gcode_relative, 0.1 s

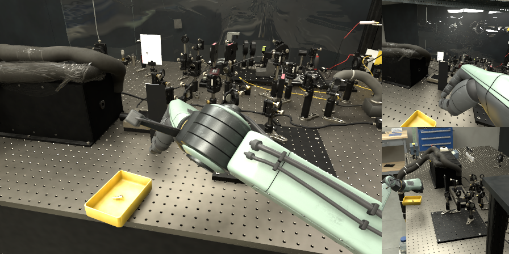R 396 535 130, 27 56 -78, 95 -3 30, 0, tips 20 43 148, 22 65 150, 8 54 76, -13 52 68. Camera -72 367 438, 86 17 -48, 20 -98 0

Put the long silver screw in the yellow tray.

G91 G1 X-8.4 Y12.9 Z-6.0 A2.2 B0.1 C-1.0 S0.0
